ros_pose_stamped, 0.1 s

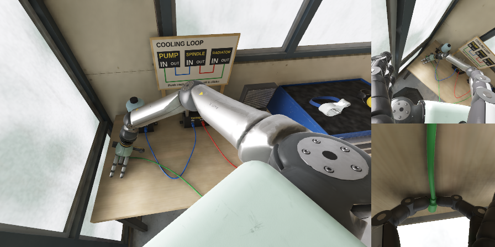R 624 17 853, 17 41 -90, -86 51 7, 9, tips 0 -15 128, 23 101 131, 0 12 130, -23 104 128. L 186 229 1621, 77 -18 -61, 8 -92 38, 126, tips 0 76 145, 23 -74 147, 0 -74 147, -23 -74 147. Base. Head -36 49. Camera 116 -45 1569, 53 -39 -75, -59 -81 0
right_pose: {position: {x: 0.6236, y: 0.0165, z: 0.8529}, orientation: {x: -0.473, y: 0.851, z: 0.141, w: 0.179}}
right_gripper: {position: 0.0091}
right_thumb: {thumb_x: 0.0000, thumb_y: -0.0149, thumb_z: 0.1285}
right_index: {index_x: 0.0230, index_y: 0.1008, index_z: 0.1309}
right_middle: {middle_x: 0.0000, middle_y: 0.0119, middle_z: 0.1303}
right_ring: {ring_x: -0.0230, ring_y: 0.1037, ring_z: 0.1281}
left_pose: {position: {x: 0.1861, y: 0.2294, z: 1.6208}, orientation: {x: 0.891, y: 0.118, z: 0.410, w: 0.157}}
left_gripper: {position: 0.1261}
left_thumb: {thumb_x: 0.0000, thumb_y: 0.0757, thumb_z: 0.1449}
left_index: {index_x: 0.0230, index_y: -0.0741, index_z: 0.1465}
left_middle: {middle_x: 0.0000, middle_y: -0.0741, middle_z: 0.1465}
left_ring: {ring_x: -0.0230, ring_y: -0.0741, ring_z: 0.1465}
base: {forward: 0.0000, left: 0.0000, turn_left: 0.000}
head: {pan: -0.628, tilt: 0.849}

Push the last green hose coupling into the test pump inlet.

right_pose: {position: {x: 0.6239, y: 0.0163, z: 0.8590}, orientation: {x: -0.473, y: 0.851, z: 0.141, w: 0.179}}
right_gripper: {position: 0.0000}
right_thumb: {thumb_x: 0.0000, thumb_y: -0.0015, thumb_z: 0.1201}
right_index: {index_x: 0.0230, index_y: 0.0960, index_z: 0.1348}
right_middle: {middle_x: 0.0000, middle_y: -0.0094, middle_z: 0.1157}
right_ring: {ring_x: -0.0230, ring_y: 0.1057, ring_z: 0.1261}
left_pose: {position: {x: 0.1864, y: 0.2294, z: 1.6207}, orientation: {x: 0.891, y: 0.118, z: 0.410, w: 0.157}}
base: {forward: -0.0001, left: 0.0000, turn_left: 0.000}
